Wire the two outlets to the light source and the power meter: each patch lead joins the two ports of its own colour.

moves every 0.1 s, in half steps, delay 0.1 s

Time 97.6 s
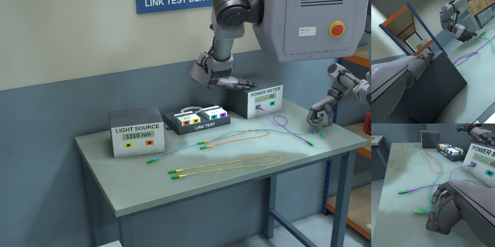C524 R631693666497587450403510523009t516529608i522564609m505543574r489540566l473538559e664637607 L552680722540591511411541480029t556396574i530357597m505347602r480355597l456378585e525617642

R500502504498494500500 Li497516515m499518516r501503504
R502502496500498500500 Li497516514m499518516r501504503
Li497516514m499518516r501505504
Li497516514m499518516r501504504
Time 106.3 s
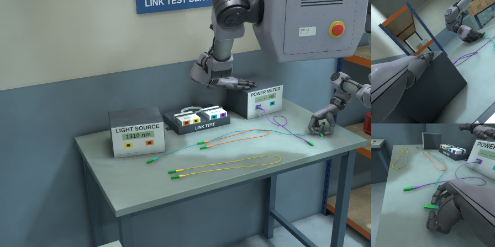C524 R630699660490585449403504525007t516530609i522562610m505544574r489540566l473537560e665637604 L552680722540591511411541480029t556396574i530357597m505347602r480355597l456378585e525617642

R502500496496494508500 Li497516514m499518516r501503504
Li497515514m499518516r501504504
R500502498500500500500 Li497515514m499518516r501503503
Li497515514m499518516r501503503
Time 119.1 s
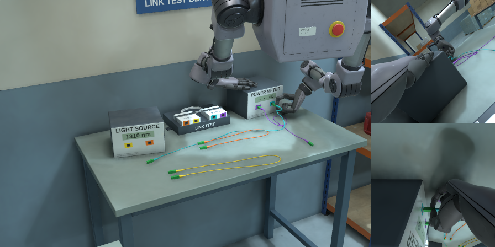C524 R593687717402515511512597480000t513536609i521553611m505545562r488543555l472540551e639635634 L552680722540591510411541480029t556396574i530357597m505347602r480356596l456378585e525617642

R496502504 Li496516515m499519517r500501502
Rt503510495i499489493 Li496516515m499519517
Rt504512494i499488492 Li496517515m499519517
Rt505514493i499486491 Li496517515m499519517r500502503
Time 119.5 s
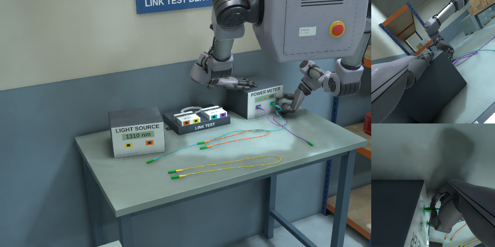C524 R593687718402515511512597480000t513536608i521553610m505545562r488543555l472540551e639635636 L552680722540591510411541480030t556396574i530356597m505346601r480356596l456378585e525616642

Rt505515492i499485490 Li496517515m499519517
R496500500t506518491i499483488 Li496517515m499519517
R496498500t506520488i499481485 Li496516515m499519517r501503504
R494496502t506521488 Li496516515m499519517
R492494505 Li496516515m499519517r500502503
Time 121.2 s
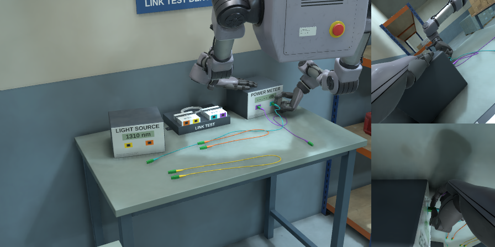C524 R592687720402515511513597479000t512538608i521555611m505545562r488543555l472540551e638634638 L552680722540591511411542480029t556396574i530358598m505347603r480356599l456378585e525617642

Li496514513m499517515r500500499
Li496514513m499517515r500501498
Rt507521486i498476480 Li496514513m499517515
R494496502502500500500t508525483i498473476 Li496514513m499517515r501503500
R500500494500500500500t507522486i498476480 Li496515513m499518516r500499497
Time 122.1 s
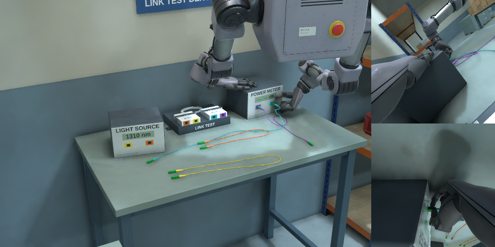C524 R592686720402515511513597479000t512538608i522556611m505545562r488543555l472540551e638634638 L552680722540591510411541480030t556396574i530356596m505346601r480355596l456378585e525617642

Rt500498500 Li496515515m499519517r500501502
R498500494t500497500i500501500 Li496516515m499519517
R495502486t501494500i501506499m500499502r500499502l500499502 Li496516515m499519517r500502502
R489504477t502495500i501507498m500499506r500499505l501498505 Li496516515m499519517r500502503
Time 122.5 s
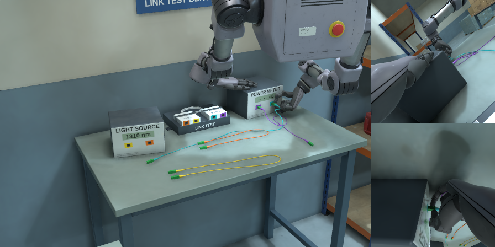C524 R592686719402515511513597479001t512535608i522558612m505545562r488543555l472540551e638634637 L552680722540591510411541480030t556396574i530356596m505346601r480354596l456378585e525617642

R491506479i501506498m500500507r500499505l501498505 Li496516515m499519517
R499504488t503503500i500498499m500500509r500498509l500499507 Li496516515m499519517
Rt502507500i500495500l500499505 Li496516515m499519517r500501501
R500504496t501506500 Li496516515m499519517
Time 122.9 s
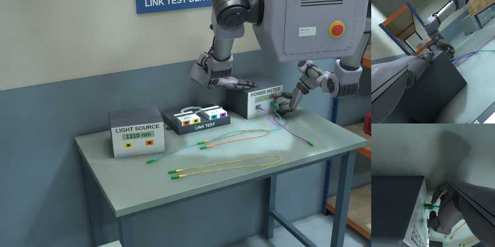C524 R591686717402515511513597479005t515533608i522562610m505544571r489540564l473538558e637635634 L552680722540591510411541480030t556396574i530356597m505346601r480354597l456378585e525617642

R498506496i499495500r500500501 Li496517515m499520517
R498506496i500495500m500500502 Li496517515m499520517r500502502
Rt500496500i499495500 Li496517515m499520517r500503503
Rt501501498i500497498 Li496516514m499519517
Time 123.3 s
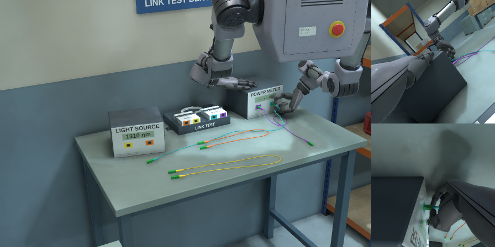C524 R591687717402515511513597479000t515536609i522556610m505543573r489540566l473537560e638635635 L552680722540591511411541480029t556396574i530357597m505347602r480355597l456378585e525617642

Rt502513493i499488492m500500499r500501498l500500498 Li496516514m499519517
Rt504523486i499480484m500500497r500500497l500500497 Li496516514m499519517
Rt505526483i498477481m500500497r500500497 Li496516514m499519517
Rm500500497r500500497l500500497 Li496516514m499519517
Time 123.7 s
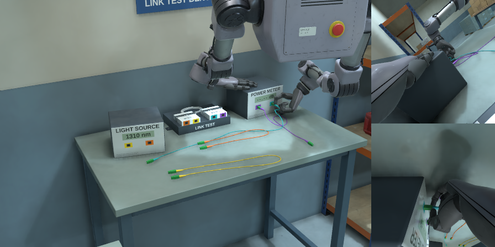C524 R591687717402515511513597479000t515536608i522555609m505543571r489540564l473537558e638635635 L552680722540591511411541480029t556396574i530357597m505347602r480355597l456378585e525617642

Rm500500497r500500497 Li496516514m499519517
R496502498t505526483m500500497r500500497l500500498 Li496516514m499519517
R494500500m500500497r500500497l500500498 Li496515514m499519517
R492496503 Li496515514m499519517r500502503
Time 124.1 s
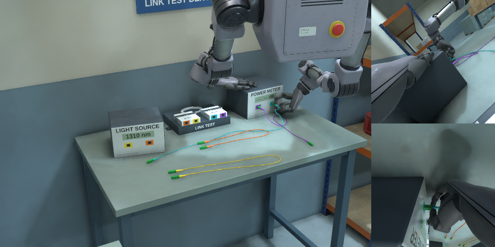C524 R591687717402515511513597479000t515537608i522555609m505543567r489540560l473537555e638635635 L552680722540591511411541480029t556396574i530357597m505347602r480355597l456378585e525617642

R490494507m500500497r500501497l500501498 Li496515514m499519517
R487492511 Li496516514m499519517
R483490515 Li496516514m499519517r500502502
R483490519i498476481m500501499r500501498l500501499 Li496516514m499519517r500501501
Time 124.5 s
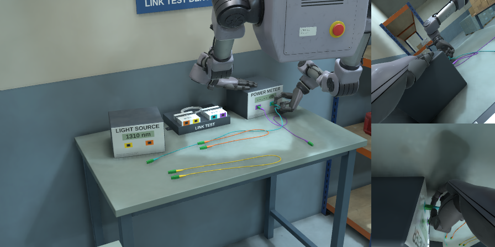C524 R591686717402516511513597478000t514538607i522556609m505543564r488541557l473538553e637635636 L552680722540591511411541479029t556396574i530357597m505346602r480355597l456378585e525617642

R481492521502500500500 Li496515514m499519517
R481492521 Li496515514m499519517r500503503
Rt507524486m500501499r500501499l500501499 Li496515514m499519517
Li496516515m499520517
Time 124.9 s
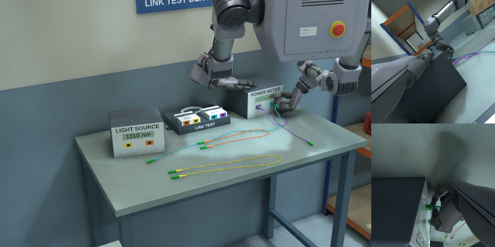C524 R591686718402516511513597478000t512539606i522556610m505544563r488543556l473539552e637634637 L552680722540591511412542479029t556396574i530357597m505346602r480355597l456378585e525617642

Li496515514m499520517
Li496515514m499520517
R492494507502500500500 Li496515514m499519516
R500498496500500500500 Li496515514m499519516
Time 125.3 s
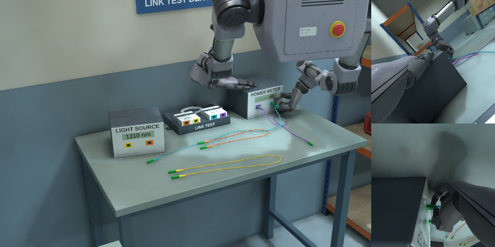C524 R591686718402517511514596477000t510542604i522556610m505545562r488543556l472540551e636634637 L552680722540591511412542479029t556396574i530357597m505347602r480355597l456378585e525617642

R502498492 Li496515514m499519516
R504500492 Li496516514m499519517
R502500492 Li496516514m499520517r500503504
Rt508521487i498475479 Li496516514m499519517
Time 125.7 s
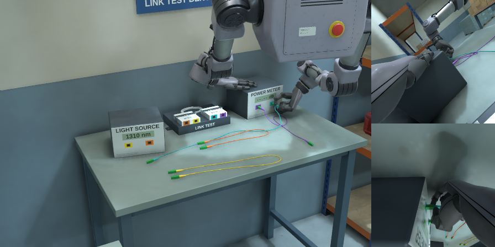C524 R591686718402517511514596477000t511542605i522556610m505545562r488543556l472540551e637634636 L552680722540591511411541480029t556396574i530357597m505347602r480355597l456378585e525617642

Li496516514m499519517
Li496515514m499519517
L497530488i496515514m499519517
R502500494t507516491i498479484m500499502r500499502l500500501 L498504492495500512500i496515514m499519517r500504503
R500500496t505503498i499491493m500498507r500499505l500499504 L500472498500500502500i496515514m499519517
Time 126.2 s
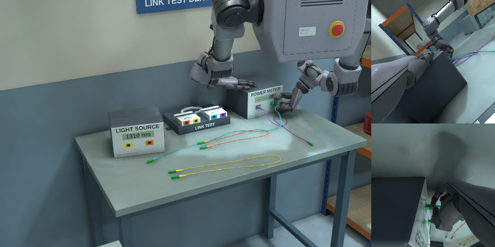C524 R591686718402517511514596477000t511543605i522556610m505545563r488543556l472540551e637634636 L552679722540591511411541480028t556396574i530358598m505348603r480356599l456378585e525617642

R498498498t503491502i500503498m500499507r500496507l501498506 L491458491500494500500i497512511m499517513r500499499
R498496498t503489502i501506499m500499508r500498507l500499505 L477454477498486502500i497508506m499509506r500497497
R506496498t504489503i501506500m500500504r500499505l500499505 L470458460498476502500i500493494m499493494r500497497
R512498497t501495502i500504500m500500504r500500504 L461464448500468498500i501488489m500483486
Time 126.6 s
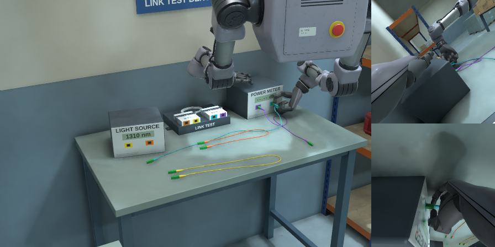C524 R591686717402516511514596477003t515533607i522561610m505543571r489540564l473538557e637634636 L549670719540590514413543474012t556396574i528373612m505366618r480356599l456378585e526623635

R525496491m500501503r500500502 L452464435500458496500i501488490m500484486
R539494482i500500499 L448464429500452494500i501492492m500490491
R552478467500502500500t500499499i500501500m500500501 L448464427500446492500m500496496
R555460453500504500500i500500501 L449464425500442492500i500498497
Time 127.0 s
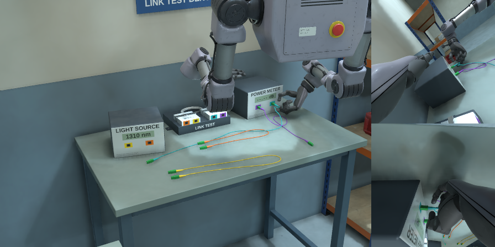C524 R597684715402517512514596477008t515530609i522563609m505544575r489540566l473538560e641635634 L538662706537589527428545448028t556396574i530358599m505347603r480355597l456378585e523636610

R547454457500502500500i500500501 L449464423502440492500
R536454472500498500500 L449464425503438490500
R523462487 L446464427503438490500
R512472495 L445462424502438492500
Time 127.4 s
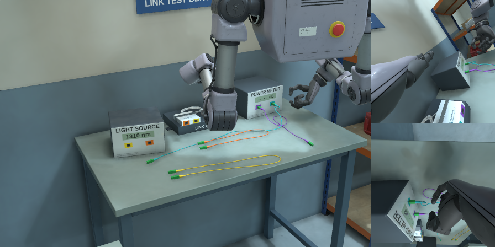C524 R607674707402517512514596477009t515529608i522564610m505543575r489540566l473538560e653637624 L527655691527587542460550423029t556396574i530357597m505347602r480355597l456378585e523640580

R506486496500498500500 L443460418502440494500
L443458416502444494500
R500500502 L448462427502454494500
L458470441502466496500
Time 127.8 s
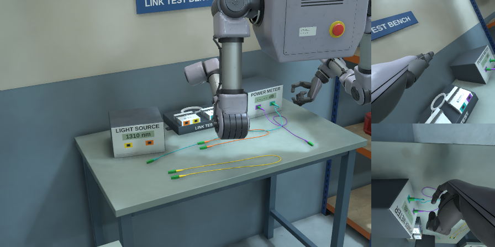C524 R608671707402517511515596477009t515529608i522564610m505543575r489540566l473538560e656637623 L514646674511585552499552415029t556396574i530357597m505347602r480355597l456378585e529636556

L470480460500480498500
L482486473500488500500
L489490485
L496498494500498500500
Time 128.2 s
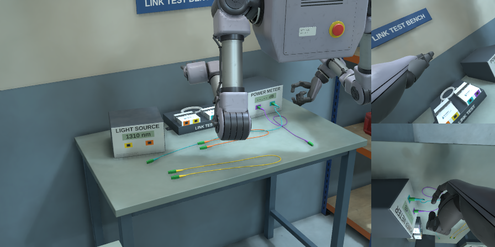C524 R608671707402517511514596477009t515529608i522564610m505543575r489540566l473538560e656637623 L508642666505585553511552416029t556396574i530357597m505347602r480355597l456378585e529632545

L500500500
hold
hold
hold
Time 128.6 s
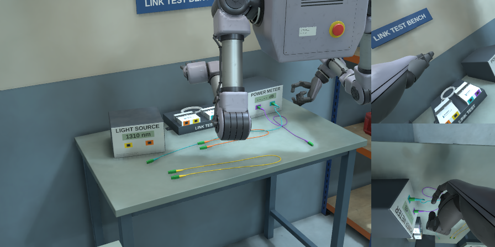C524 R608671707402517511514596477009t515529608i522564610m505543575r489540566l473538560e656637623 L508642666505585553511552416029t556396574i530357597m505347602r480355597l456378585e529632544

hold
R500498504
hold
hold
hold
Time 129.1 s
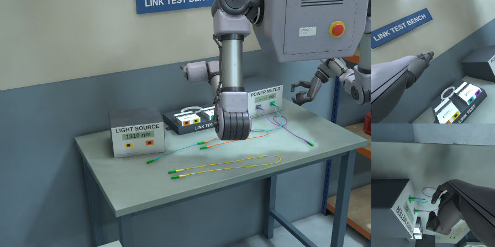C524 R608671707402517511514596477009t515529608i522564610m505543575r489540566l473538560e656637624 L508642666505585553511552416029t556396574i530357597m505347602r480355597l456378585e529632544

B499501501
B496504507
B491509517
B485514529
B479519540
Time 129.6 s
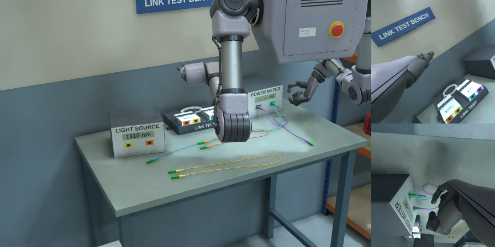C524 R602671705402517508515596478009t515529608i522564610m505543575r489540566l473538560e653637623 L503642661503585553514552416029t556396574i530357597m505347602r480355597l456378585e529632541

B474524551
B469528558
B465532565
B461534572
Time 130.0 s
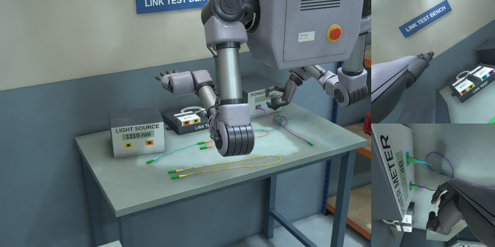C524 R574671692402517492519596481009t516529608i522564610m505543575r489540566l473538560e639637620 L484642632495584553528553420029t556396574i530357597m505347602r480355597l456378585e528632520

B460535575
B458536577
B458537579
B459535576
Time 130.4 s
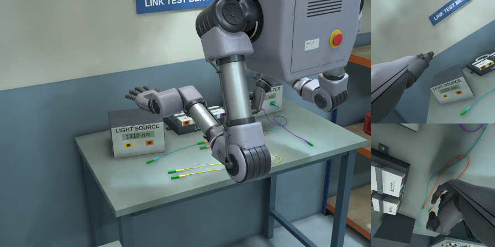C524 R538671665406517470522596485009t516529608i522564610m505543575r489540566l473538560e619637610 L464642586483584551545552428029t556396574i530357597m505347602r480355597l456378585e533632487

B461534573
B463532568
B468529561
B471526555
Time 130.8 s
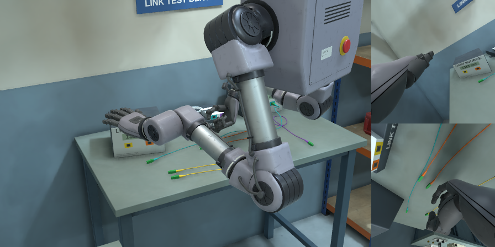C524 R512671633415517451525596490009t516529608i522564610m505543575r489540566l473538560e602637596 L456642540472584546560553439029t556396574i530357597m505347602r480355597l456378585e545631458

B476522546
B482517535
B488511523
B494505511
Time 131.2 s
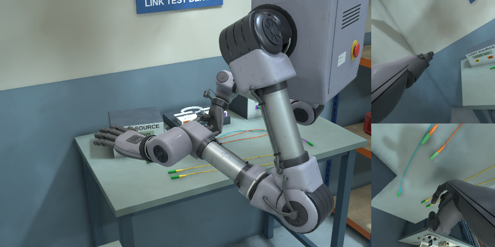C524 R500671611422517440526596494009t516529608i522564610m505543575r489540566l473538560e592637585 L456642512467585542567552447029t556396574i530357597m505347602r480355597l456378585e556631440

hold
hold
hold
hold
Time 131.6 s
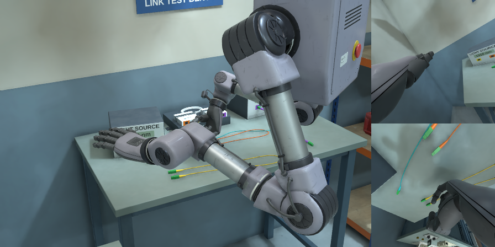C524 R499671610422517439526596494009t516529608i522564610m505543575r489540566l473538560e591637584 L457642510466584541567553448029t556396574i530357597m505347602r480355597l456378585e558632438

R502502502502500500500
R509506515512494501500
R518510525524488499500
R524514534538484500500
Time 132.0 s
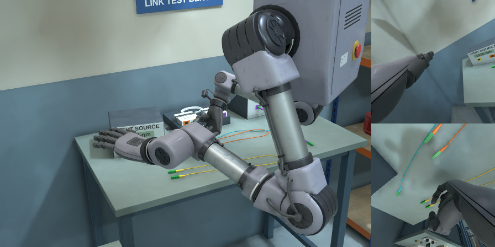C524 R500672612424521438526597501009t516529608i522564610m505543575r489540566l473538560e592637584 L457642510466585541568552448029t556396574i530357597m505347602r480355597l456378585e558632439

R526516538548480501500
R526516538552476501500
R524516536554476501500
R522516533556476501500
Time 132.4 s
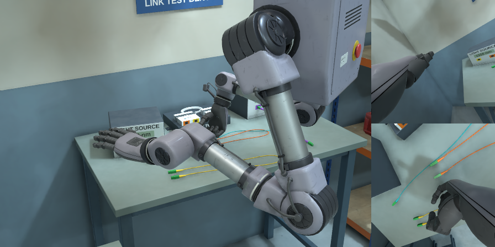C524 R506676620434543438522589539009t516529608i522564610m505543575r489540566l473538560e593637583 L457642510466585541568552448029t556396574i530357597m505347602r480355597l456378585e558632438

R522516529556476501500
R522518531556476501500
R522518531556476501500
R522518531556476501500
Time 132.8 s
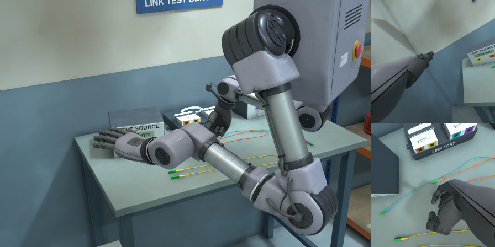C524 R511681628444566449510566575009t516529608i522564610m505543575r489540566l473538560e595639576 L457642510466585541568552448029t556396574i530357597m505347602r480355597l456378585e558632438

R524520532558476502500
R524522532556478501500
R524526532552478501500
R522530531544482501500
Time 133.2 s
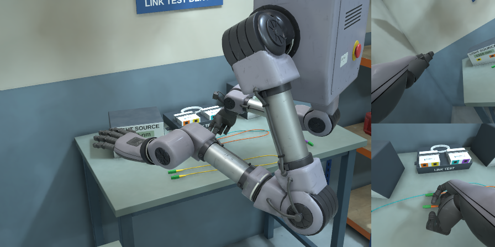C524 R517686636451582471494530595009t516529608i522564610m505543575r489540566l473538560e601640569 L457642510466585541568552448029t556396574i530357597m505347602r480355597l456378585e558632438

R522532529534486502500
R515530521518492501500
R509526513
hold
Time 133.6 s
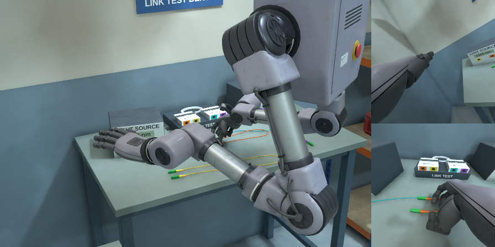C524 R521692642453587484485510598009t516529608i522564610m505543575r489540566l473538560e606639568 L457642510466585541568552448029t556396574i530357597m505347602r480355597l456378585e558632438

R500504500
hold
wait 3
R500500502
hold
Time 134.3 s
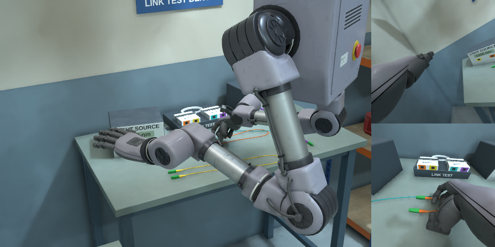C524 R521694642453587484485510598009t516529608i522564610m505543575r489540566l473538560e606639568 L457642510466585541568552448029t556396574i530357597m505347602r480355597l456378585e558632439

hold
hold
R484502493
R469506484
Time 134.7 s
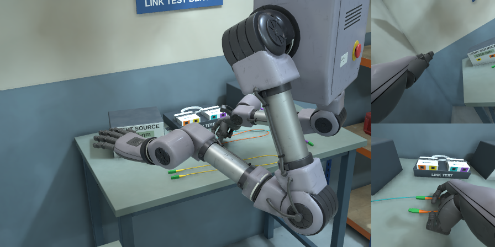C524 R521694642453587484485510598009t516529608i522564610m505543575r489540566l473538560e605639568 L457642510466585541568552448029t556396574i530357597m505347602r480355597l456378585e558632439

R457512477502502502500
R459516477
R475520486500500500500
R490522495
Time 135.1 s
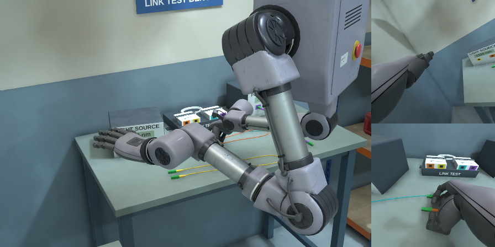C524 R512696638452586485486509599009t516529608i522564610m505543575r489540566l473538560e598640564 L457642510466585541568552448029t556396574i530357597m505347602r480355597l456378585e558632439

R500518500
R500512500
hold
hold
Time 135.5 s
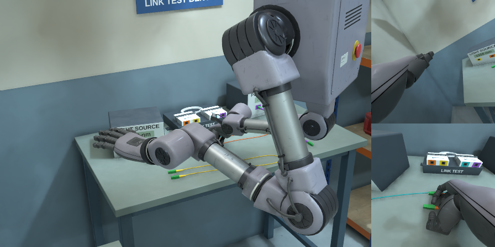C524 R512699638452586485485509599009t516529608i522563609m505543575r489540566l473538560e596641564 L457642510466585541568552448029t556396574i530357597m505347602r480355597l456378585e558632439

Ri500501500
Rt500500501
Rt500502501i500499500
R500502504t500502500m500500499
R498500506t500505499i500495498m500500497r500500497l500500498
R498500504502500500500t500509497i499492496
R500500502t500509497i499492496m500500497r500500497l500500497
